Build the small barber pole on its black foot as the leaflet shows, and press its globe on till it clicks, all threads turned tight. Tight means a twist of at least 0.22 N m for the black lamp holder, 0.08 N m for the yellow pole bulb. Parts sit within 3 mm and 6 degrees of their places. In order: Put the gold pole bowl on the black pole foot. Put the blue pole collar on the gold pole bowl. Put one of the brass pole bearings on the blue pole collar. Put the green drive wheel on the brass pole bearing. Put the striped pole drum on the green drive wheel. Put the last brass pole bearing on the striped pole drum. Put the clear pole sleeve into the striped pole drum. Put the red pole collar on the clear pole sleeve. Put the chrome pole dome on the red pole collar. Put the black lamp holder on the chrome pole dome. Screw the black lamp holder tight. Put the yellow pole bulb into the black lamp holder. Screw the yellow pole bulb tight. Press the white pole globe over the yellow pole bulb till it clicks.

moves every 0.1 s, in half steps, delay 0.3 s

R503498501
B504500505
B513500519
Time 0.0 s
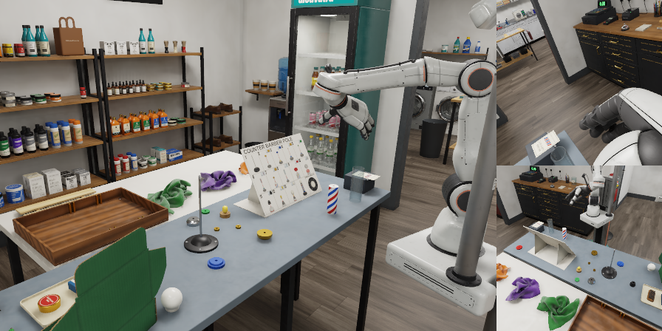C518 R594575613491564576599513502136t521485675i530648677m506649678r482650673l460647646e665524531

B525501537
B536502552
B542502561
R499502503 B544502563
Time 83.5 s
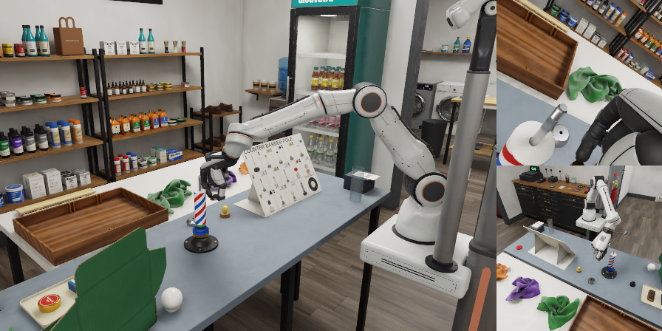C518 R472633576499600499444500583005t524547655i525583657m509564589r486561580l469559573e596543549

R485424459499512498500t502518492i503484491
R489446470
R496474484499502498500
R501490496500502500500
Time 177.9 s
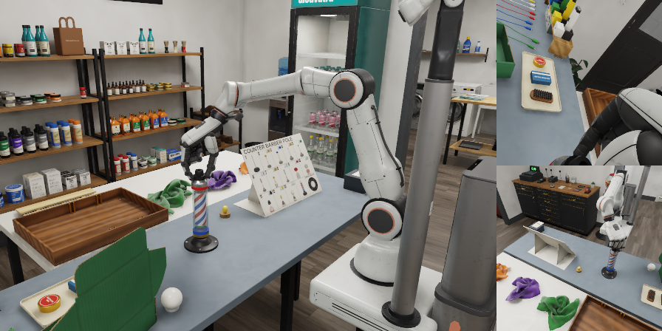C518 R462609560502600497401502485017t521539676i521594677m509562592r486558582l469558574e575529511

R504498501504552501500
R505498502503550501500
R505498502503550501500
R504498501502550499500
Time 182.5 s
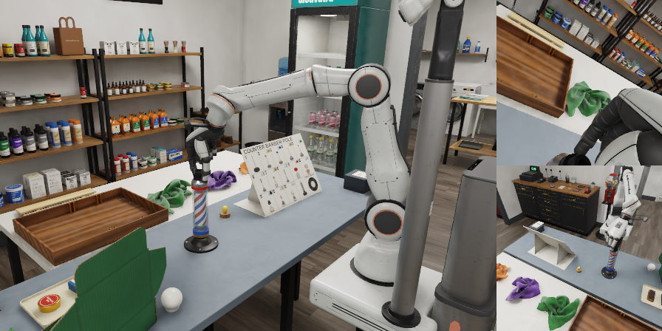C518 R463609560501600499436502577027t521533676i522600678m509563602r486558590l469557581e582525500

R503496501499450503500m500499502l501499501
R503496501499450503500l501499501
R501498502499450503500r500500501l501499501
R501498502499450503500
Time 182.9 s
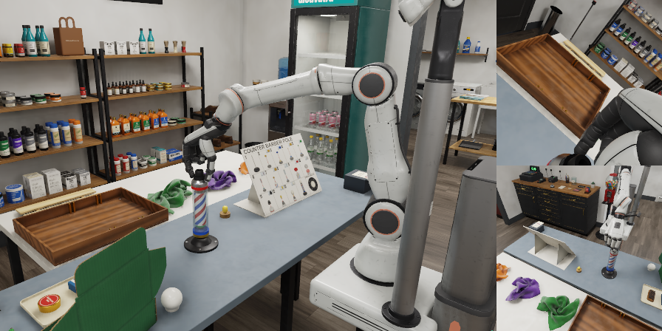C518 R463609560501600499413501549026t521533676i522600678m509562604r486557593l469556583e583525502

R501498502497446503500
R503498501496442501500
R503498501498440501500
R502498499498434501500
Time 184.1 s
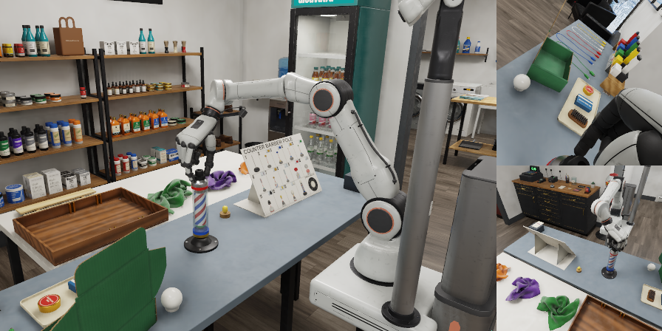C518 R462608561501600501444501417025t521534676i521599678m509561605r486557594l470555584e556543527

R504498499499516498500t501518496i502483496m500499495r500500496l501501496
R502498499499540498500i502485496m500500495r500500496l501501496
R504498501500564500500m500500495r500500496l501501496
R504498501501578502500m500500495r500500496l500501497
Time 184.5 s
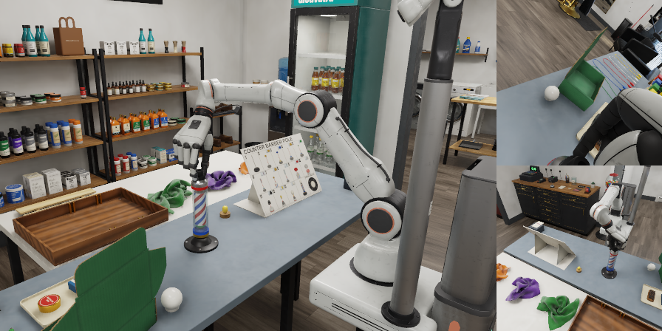C518 R462609560502600500457501410018t521538676i522594678m509561602r486557591l470556581e553546529

R504498501501586502500t503517496m500500496r500501496l500501497
R503498501501584504500m500500496r500501496l500501497
R504498499503580503500t503516496m500500496r500501496l500501497
R504498499503572503500
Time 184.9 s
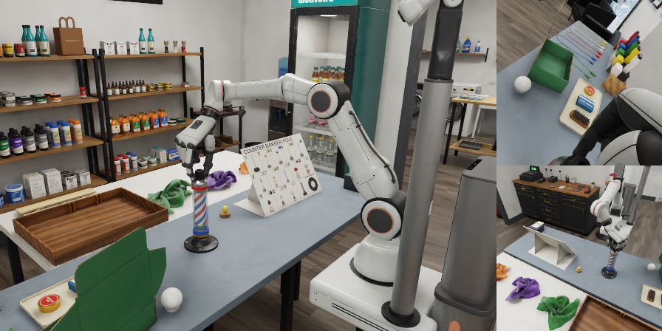C518 R462609560503600499422501438018t520538676i522594678m509561596r486557586l470557577e566535520

R504498499503564503500i502485496m500501497r499501497l500501498
R504498499503560501500
R504498499503556501500m500502498r499502498
R504500499503554501500
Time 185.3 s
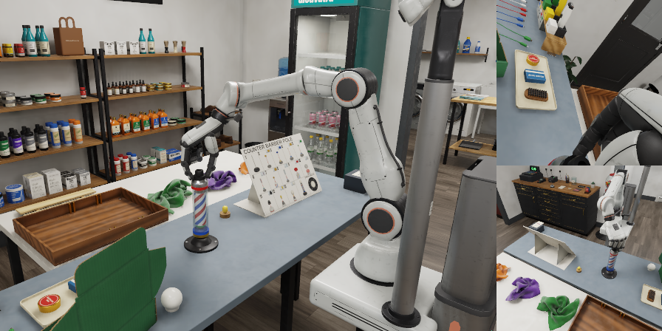C518 R462609561502600497400501490018t521539676i522594678m509561591r486558582l469559574e577528509

R504500499504550499500
R504500499504550499500
R504500499502550499500
R504500499502550499500
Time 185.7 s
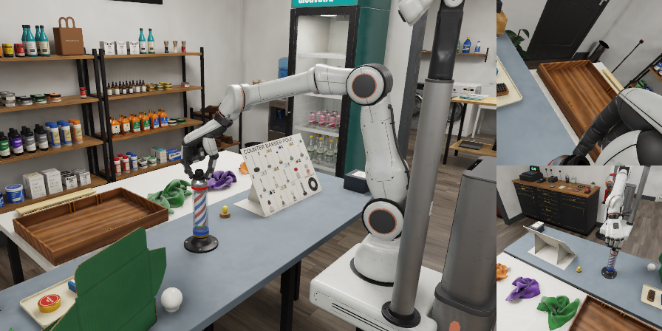C518 R462609561500600497405501531019t521539676i522594678m509563589r486560580l469559573e582526503

R504500499502550499500
R504500499502550499500
R504500499502556499500
R504500499501566497500
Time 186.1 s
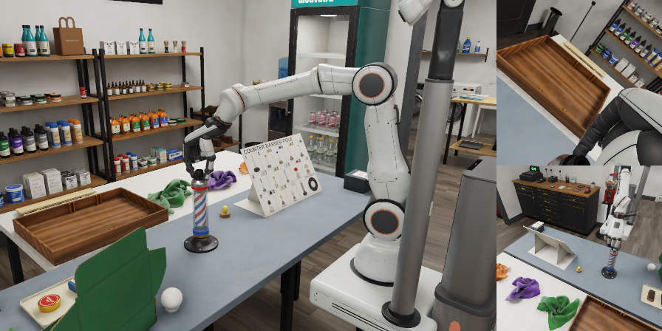C518 R462609561499600498423501564019t522539676i522594678m509564589r486560580l469559573e583525501

R504500499501572497500
R504500499501582497500
R504500499501588497500
R504500499501592496500
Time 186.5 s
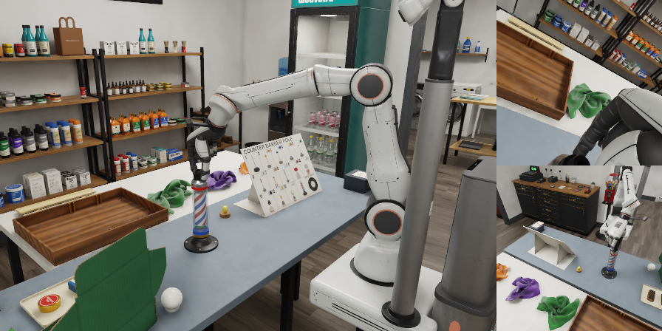C518 R462609561498600498459501591019t522539676i522594678m509564589r486560580l469559573e577527500

R504500499501590496500
R504500499499586496500
R504500499499580498500
R504500499499574498500
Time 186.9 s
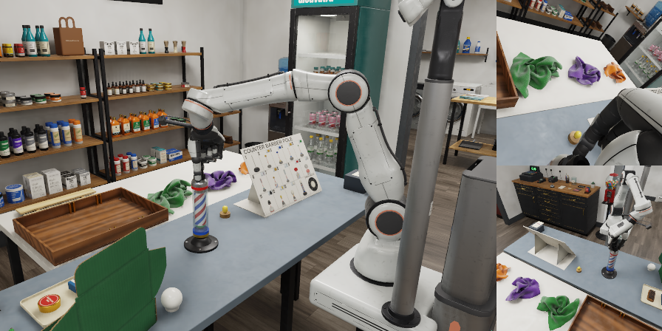C518 R462609560497600500530501595019t522539676i522594678m509564589r486560580l469559573e559534503

R504500501499564496500
R504500501497554497500
R504500501497532499500
hold
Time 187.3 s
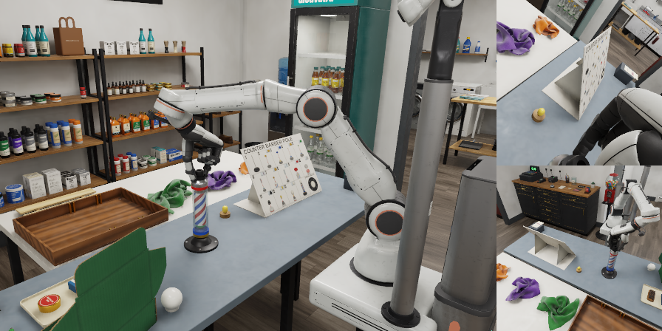C518 R462609560498600502572501569019t522539676i522594678m509564589r486560580l469559573e542546508

R506500498500502500500
hold
hold
R504498501500500500500
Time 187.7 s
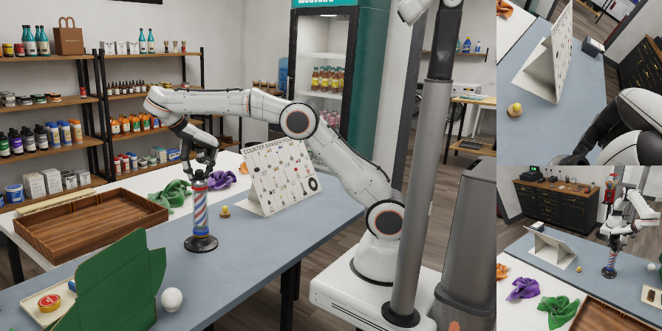C518 R462609560498600501584501554019t522539676i522594677m509564589r486560580l469559573e538550510

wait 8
R504498501500498500500t500508498i501492498
R504498501499494498500t500501500i500499500r501500500l499500500
R504498501499478498500t500499500i500501500
R504500501500458500500t500499500i500502500
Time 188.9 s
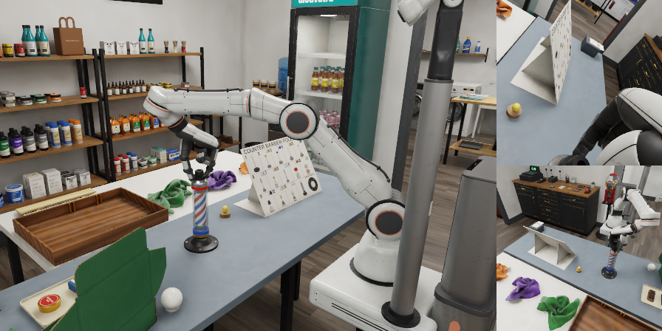C518 R462609560498600501584501554019t523538676i522594678m509564589r486560580l469559573e538550510

R506498498499442503500t500499500i500502500r499500500l501500500
R504496499499432503500t500499500i500503500
R503496501501424502500t499499500i500501500
R503498501501418502500
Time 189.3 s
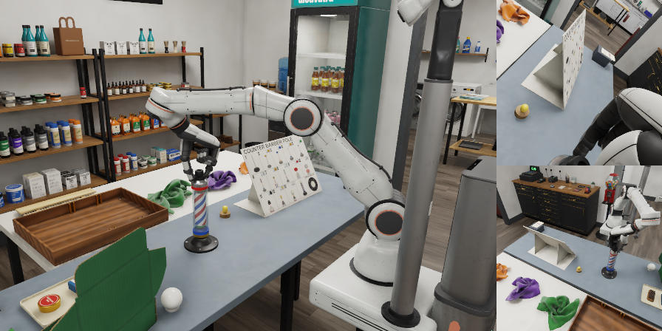C518 R463609560499600500571500571022t523536676i522596678m509564589r487560580l468559573e546543507

R502496499501414504500t499499500i500501500m500499503r500499502l501499502
R504496499499412504500t500499500i500501500
R504496499499410504500t500499500m500499508r500499503l500500504
R503496501499414504500t499499500i499501500m500500509r500499508l501498506
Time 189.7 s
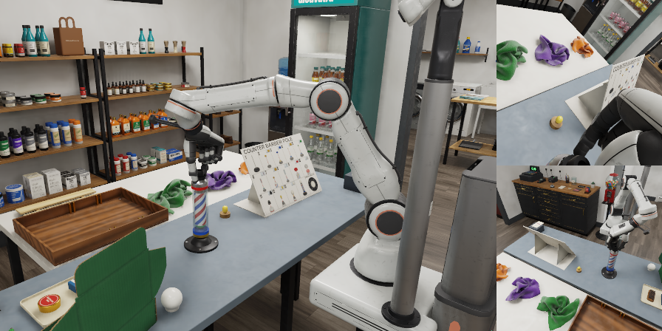C518 R463609561500600499521501598024t522535676i522597678m509564589r486560580l468559573e563532502

R503494501499420504500t499499500m499500509l501499505
R503496501499430504500m500500503r500499504
R504496501499440504500i500501500m500500503r500500503l500500502
R503496501499446504500t500499500m500500503r500500503l500500502
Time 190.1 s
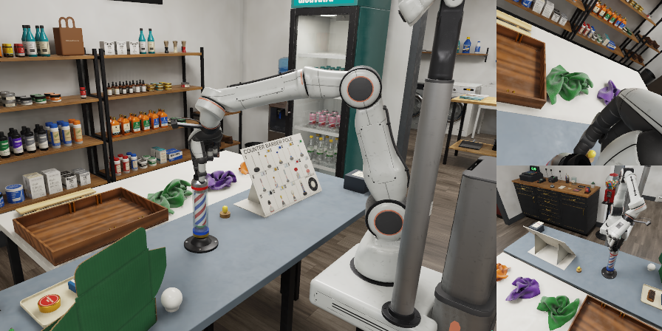C518 R462609560501600498451502587026t522534676i521599678m509562600r486558588l469557580e578526501

R503496501499448504500r500500503l500500502
R503496501499450504500m500500503r500500503l501499502
R503496501499450503500
R501496502499450503500
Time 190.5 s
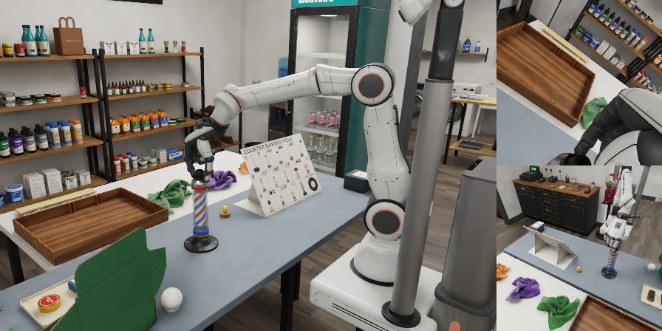C518 R463609560501600499419502559027t521533676i522601678m509562604r486557592l469557582e583525501

R501498502499450503500l501499501
R503498501497448503500
R502496499497446503500
R501498502499444503500
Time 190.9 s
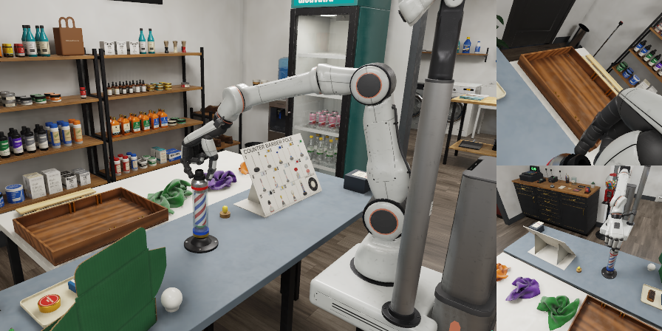C518 R462609560502600499404502529027t521533676i522601678m509562605r486557594l470556584e581526504

R501498502498438501500
R502498499498430501500
R502498499498422501500
R502498499497416499500
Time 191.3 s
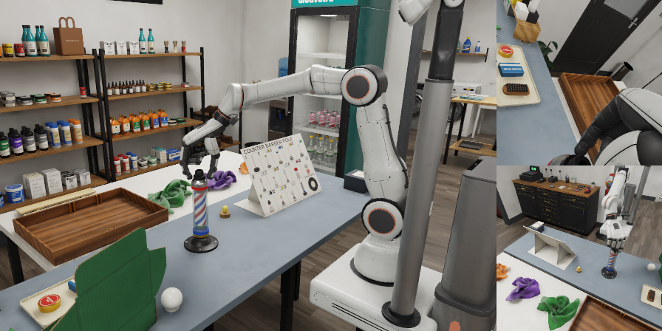C518 R462609560501600500402501482027t521533676i522601678m509562606r486557594l470555584e575529511

R503500501497414499500
R502500499496414499500
R502500499497418497500t500501500
R501500497497430497500t500506500i500494500
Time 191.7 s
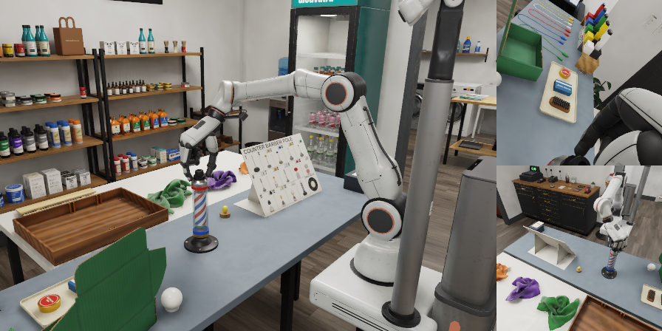C518 R462609561501600501430501429027t521533676i522601678m509562606r486557594l470555584e562537523

R501500497497446497500t500510500i500489500
R504498499499468496500t500501500i500499500
R501500497t500504499i501497499m500500498r500500498l500500499
R501500497499512498500t501512497i502489497m500499495r500500496l500500496
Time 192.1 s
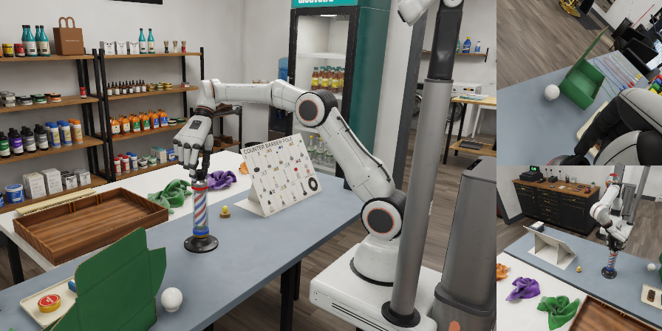C518 R462609560500600501471501404022t522536676i522597678m509562606r486557594l470555584e548551532

R504498499499534498500t501518495i502484495r500500496l501500496
R504498501500554500500i501486496m500500495r500500496l501501496
R504498501500570500500t503519496i502484496m500500495r500500496l501501496
R504496501501580502500t503519496m500500495r500500496
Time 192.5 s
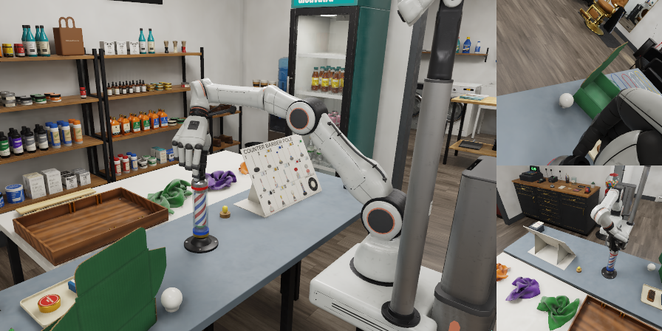C518 R462609560502600501473501404018t521538676i522594677m509561602r486557591l470556582e549550531

R503496501501588504500m500500496r500501496l500501497
R504498499501588504500i502483495m500500496r500501496l500501497
R504498499501586504500m500500496r500501496l500501497
R504498499503576503500
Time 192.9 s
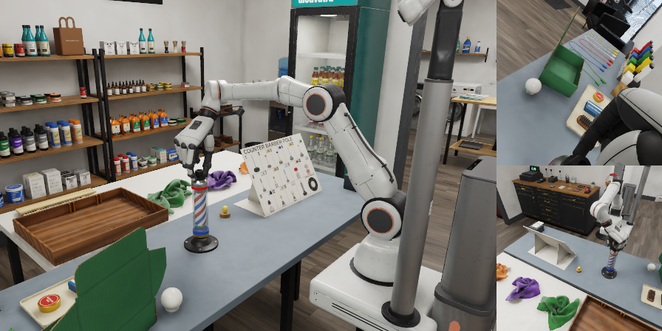C518 R462609561503600499423502436017t521539676i522594677m509561595r486557585l470557577e563537522

R504498499503564503500i502483496m500501497r499501497l500501498
R504498501503546503500
Rm500502498r499502498l500501499
R502498499503506501500
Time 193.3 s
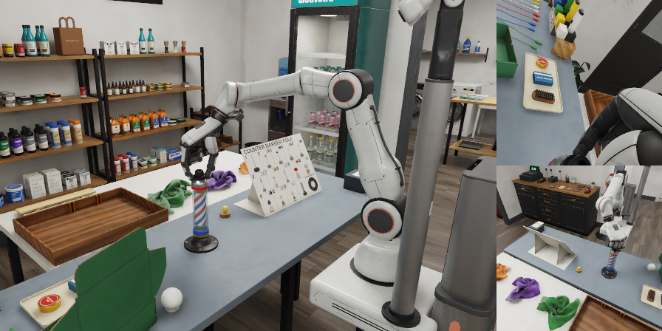C518 R462609560502600498402502482017t521539676i522594677m509561591r486558582l470558574e576529511

hold
Rm500501500r500502499
R503498501500508500500
R503498501500526500500
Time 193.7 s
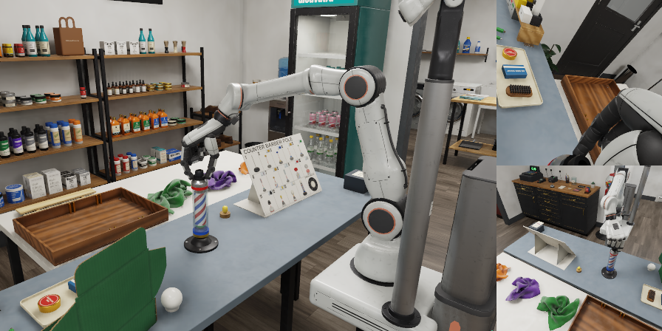C518 R462609560501600498400501497018t521539676i522594678m509563589r486560580l469559572e578527509

R503498501500540500500
R504498501503546501500
R504498501503546501500
R502498499502544499500
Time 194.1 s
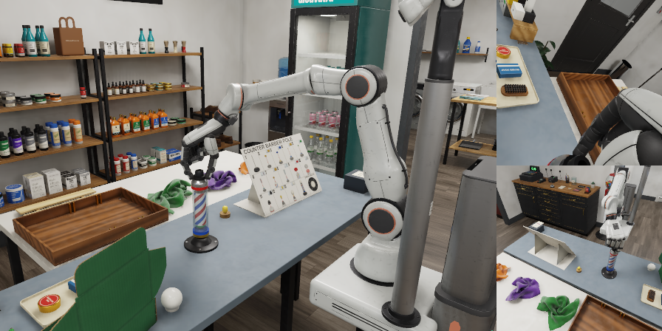C518 R462609561501600498400501509019t521539676i522594678m509564589r486561579l469559572e580527506

R503498501502546499500
R504500501502546499500t505518495
R504500501500546500500
R504500501499548498500
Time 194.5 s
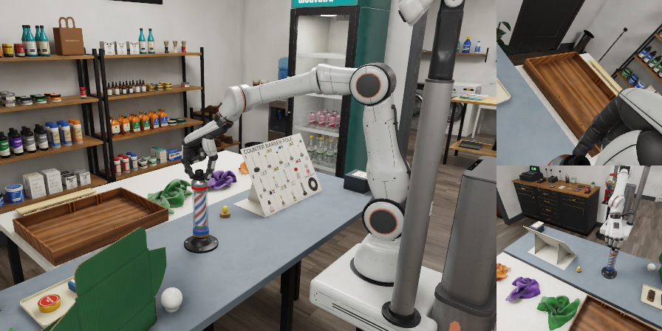C518 R462609560500600498409501541019t520539676i523595678m509564589r486561579l469559572e583525502

R504500501501548497500
R504498501502546499500
R504498501502546499500t508518495
R502498499501548497500
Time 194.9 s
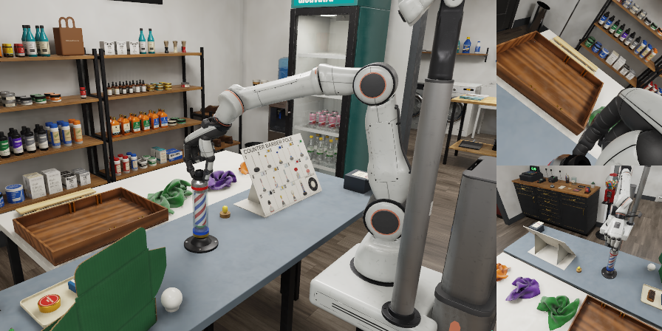C518 R462609560499600498428501570019t519540676i523595678m509564589r486561579l469559572e583525500

R502498499499548498500
R502498499499546498500
R502498499499546498500
R499498496502546499500t510518496
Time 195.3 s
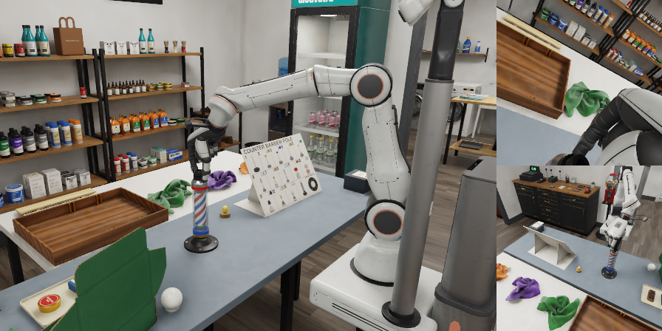C518 R463609561498600499460501592018t518540676i523594678m509564589r486561579l469559572e578526500

R497498497500548500500
R497498497499546498500t514518496i501485496
R495498498499546498500
R492498496499546498500
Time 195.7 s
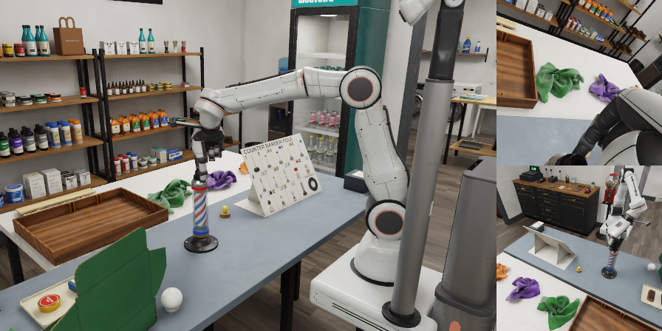C518 R463609561498600500489500599017t516540676i523593677m509564589r486561579l469559572e571528501

R493498498497548499500t508516496i502486496
R491498499498548501500
R489498500500540500500
R491498499499522498500
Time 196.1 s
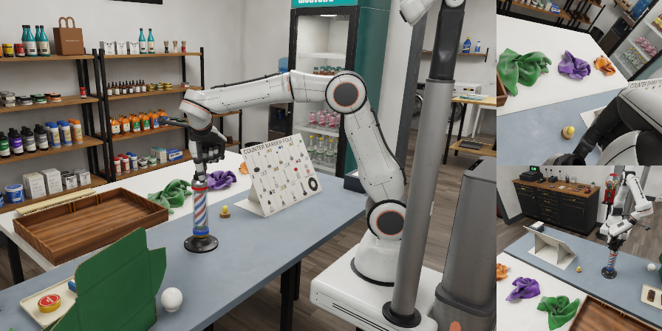C518 R464609561498600500523500597014t513542675i522591677m509564589r486561579l469559572e561533502

hold
hold
R496498499498518501500
R496498499498532501500
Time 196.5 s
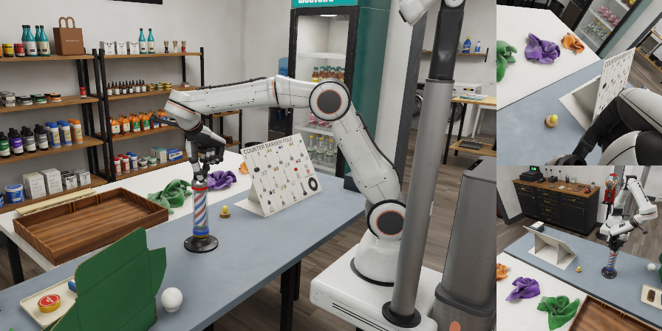C518 R464609561499600501544500590012t508544674i523591677m509564589r486561579l469559572e555536504

R494498500498522501500
hold
R496498499498502501500
hold
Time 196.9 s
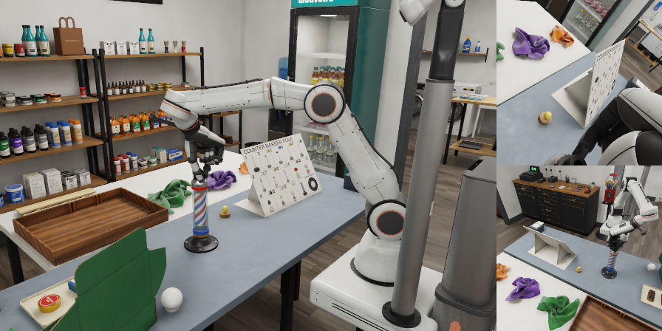C518 R464609560499600501556500583012t507545674i523591677m509564589r486561579l469559572e550539505

R501500502500500500500
hold
R500498500
hold
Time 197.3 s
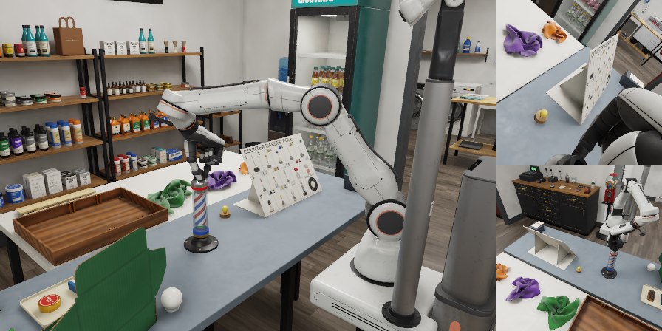C518 R464609560499600502556499583012t508544674i523590677m509564589r486561579l469559572e551539505

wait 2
R492498503t510510498i501491497
R491498503498498501500t503503500i500497499
R491498503t500499500i500501500
Rt502498500
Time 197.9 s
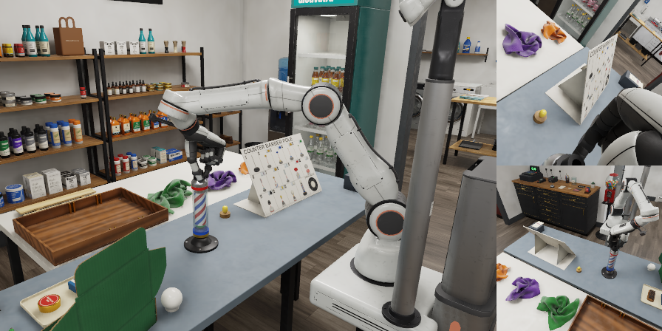C518 R464609560499600501556499583011t509544674i523590677m509564589r486561579l469559572e551539505

R496498501t503498500i501500500
Rt503499500i501501500
Rt505494501i500504500m500499503r500499502l500499502
Rt510493502i499507500m500499508l499499502
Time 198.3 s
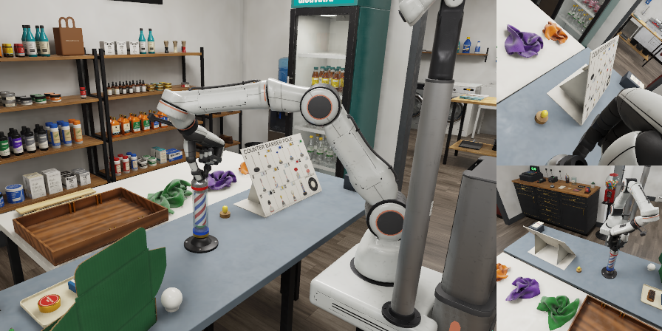C518 R463609561499600501556499583016t507541674i522593677m509564589r486561579l469559572e550540505

R502494499t513492502m500499508r501497508l500497507
R504478499t508497502i499502501m499500509r500498506l501499504
R504458501m499499508l502497505
R506450506m500498505r500498505l502498504
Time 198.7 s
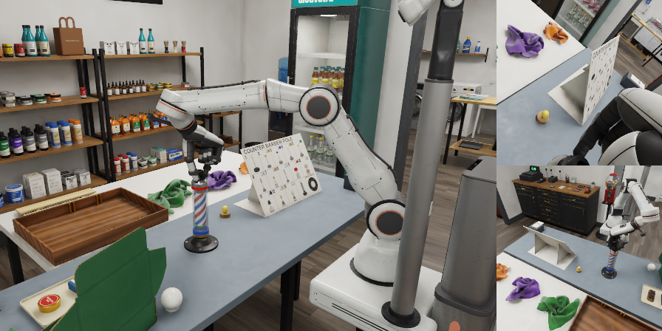C518 R463609561499600501556500583027t518533676i522600677m509563596r486559583l468557576e550540505

R509452518498498501500m500500503l501498504
R516464543m500500502r500500503
R524474568500496500500t501504500i500496500r499501503l500501503
R530498585501494502500t501506500i500494500
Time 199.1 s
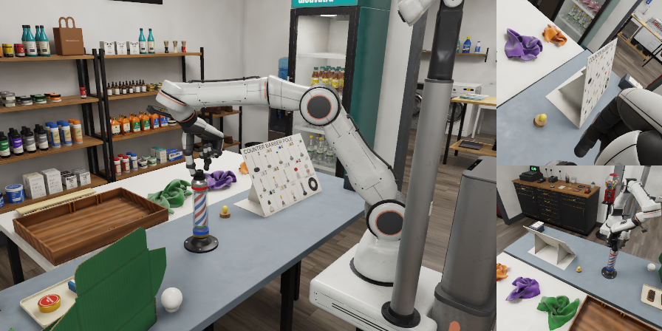C518 R463599562499600500555500583027t521533677i521600678m509561603r486556590l470554582e550539506

R532522588501492502500t501502500i500498500
R532548584500490500500t500506499i500494499m500501500l501501499
R530566578500490500500t500502500i500497500m500501501l501500500
R529578568503490501500t500506499i500493499m500500499r500500499l500500499
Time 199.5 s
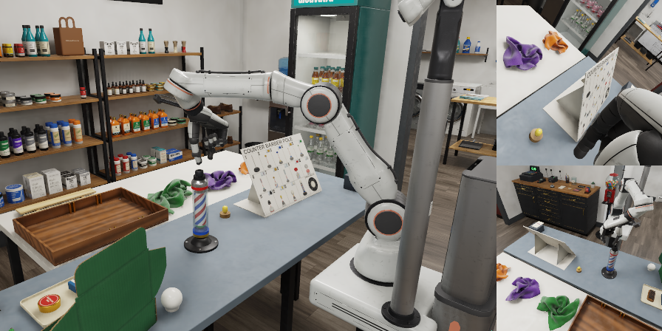C518 R468599579499600500552501586020t522537677i522596678m509561605r486557593l470555585e553539511

R529584564503490501500t500499500i499500500m500500501r500500501l500500501
R527588558503490501500
R527590556503488503500r500500501
R528594554501488504500i500501500
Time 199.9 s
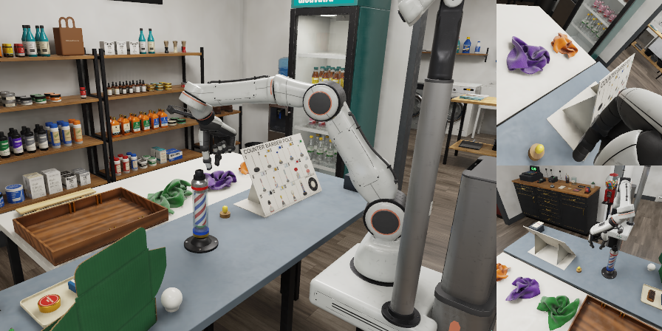C518 R474615595499600499545501589013t522542676i522591678m509561605r486557593l469555584e555539516

R530592553501488502500
R527592552503488501500
R525586546503488501500
R521570535503490501500
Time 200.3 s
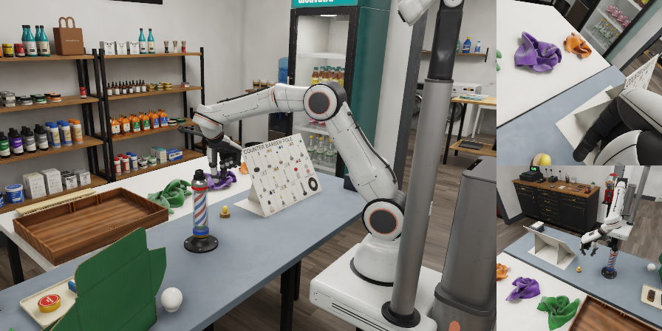C518 R478632606499600499538501593017t521539676i521593678m509562606r486557594l470556585e556540521

R515550524501494502500
R508526512
R505508502
R502498499503500501500
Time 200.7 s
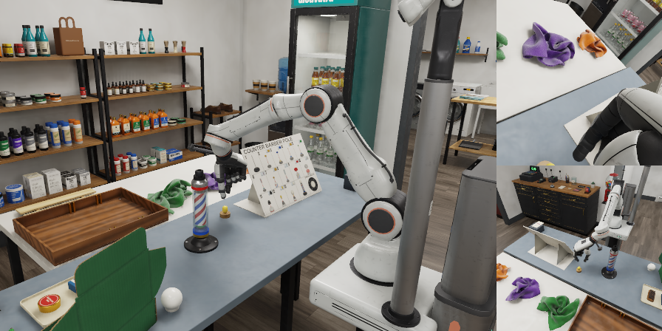C518 R483649615499600499530501595017t521539676i522594678m509562606r486557594l470556585e555543526

hold
hold
hold
hold
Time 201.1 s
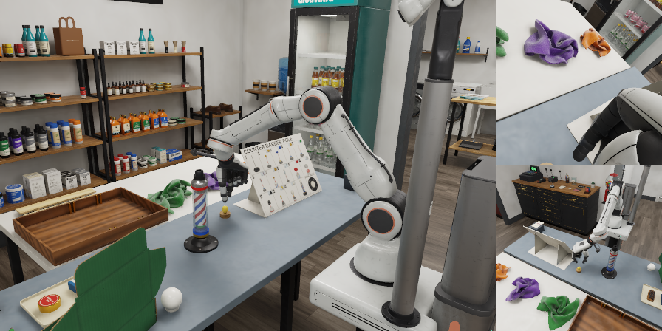C518 R483651616498600500529501596017t521539676i522594678m509562606r486557594l470556585e555543527

R501500497
hold
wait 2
R498514505
R493530511
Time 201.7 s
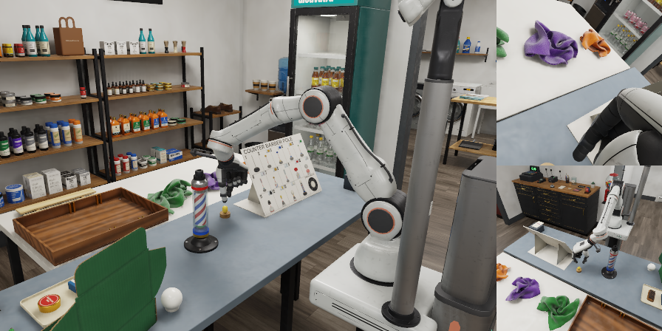C518 R483651616498600500529501596017t521539676i522594678m509562606r486557594l470556585e555543527

R493538511
R496534508
R499532503
R502532499
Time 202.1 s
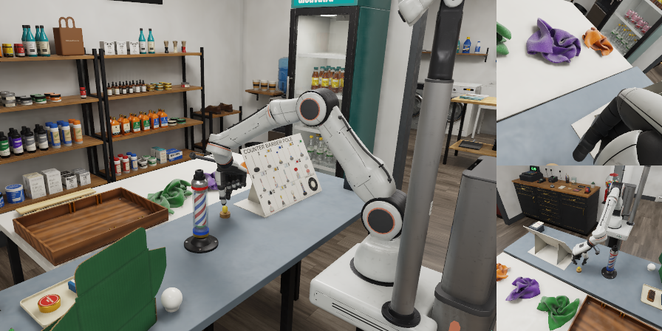C518 R482657618499600499529501596017t521539676i522594678m509562606r486557594l470556585e552546529

R502528499
R502522499t500502500i500498500
R502514499t500508500i501492500
R504506499t500512500i501489500
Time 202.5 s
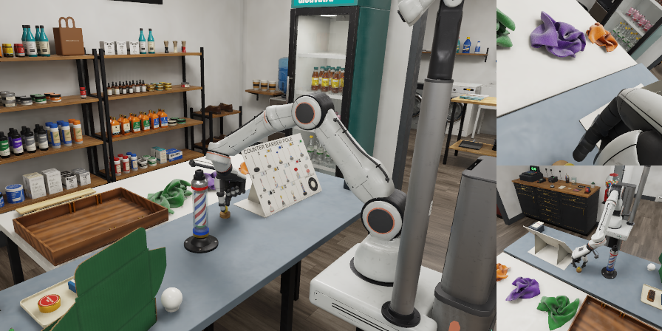C518 R481664618498600500529501596017t521539676i522594678m509562606r486557594l470556585e550549531

R502500499t500501500i500499500l501500499
Rt500503498i500496498m500500498r500500498l501500498
R502500499t501508497i501491497m500499495r500500496l501500496
Rt501511497i501489497r500500496
